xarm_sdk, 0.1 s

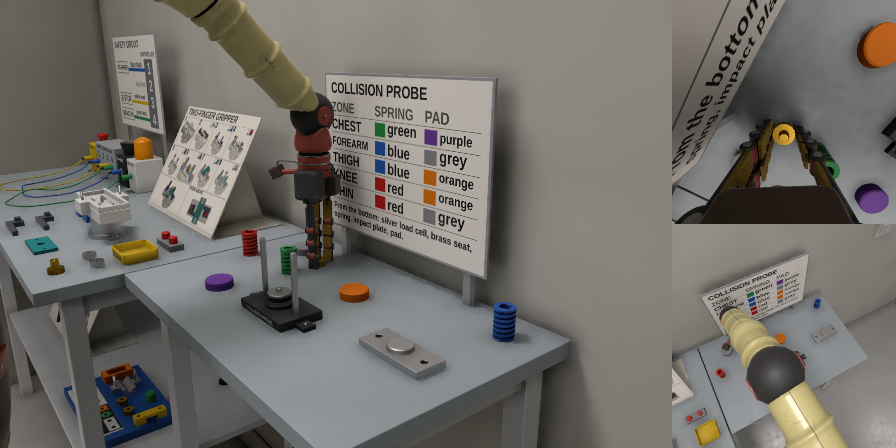R 699 320 21, 0 0 -100, -55 -84 -1, 34. Camera 467 -797 422, 23 93 -28, 97 -24 -3
arm.set_servo_cartesian([699.4, 320.2, 21.1, -179.7, -0.1, -33.2])
arm.set_gripper_position(222)

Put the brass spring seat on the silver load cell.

arm.set_servo_cartesian([699.6, 320.4, 26.8, -179.6, -0.1, -33.2])
arm.set_gripper_position(3)
